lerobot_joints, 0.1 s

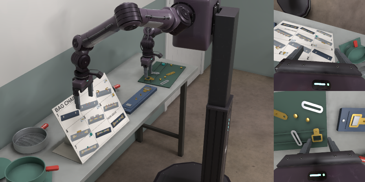R joints 19 45 -41 79 -66 -39 98, 409 -303 58, -1 0 -100, 6 100 0, 56. L joints -44 119 12 97 -53 17 117, 434 462 288, 0 0 -100, 0 100 0, 110. Torso joints 915. Base. Camera -409 1855 1259, 33 -80 -50, -93 -38 -2
{"right_j1.pos": 18.6, "right_j2.pos": 44.7, "right_j3.pos": -40.8, "right_j4.pos": 79.2, "right_j5.pos": -66.2, "right_j6.pos": -38.7, "right_j7.pos": 97.7, "right_grip.pos": 51, "left_j1.pos": -43.6, "left_j2.pos": 119.2, "left_j3.pos": 12.0, "left_j4.pos": 97.0, "left_j5.pos": -52.5, "left_j6.pos": 16.6, "left_j7.pos": 117.0, "left_grip.pos": 100, "t1.pos": 914.9, "forward.pos": 0.0, "left.pos": 0.0, "turn_left.pos": 0.0}

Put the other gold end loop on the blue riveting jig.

{"right_j1.pos": 18.9, "right_j2.pos": 44.6, "right_j3.pos": -41.2, "right_j4.pos": 76.9, "right_j5.pos": -64.5, "right_j6.pos": -37.8, "right_j7.pos": 95.2, "right_grip.pos": 51, "left_j1.pos": -43.5, "left_j2.pos": 119.2, "left_j3.pos": 12.0, "left_j4.pos": 97.0, "left_j5.pos": -52.5, "left_j6.pos": 16.5, "left_j7.pos": 117.0, "left_grip.pos": 100, "t1.pos": 914.9, "forward.pos": -0.2, "left.pos": -0.2, "turn_left.pos": 0.0}
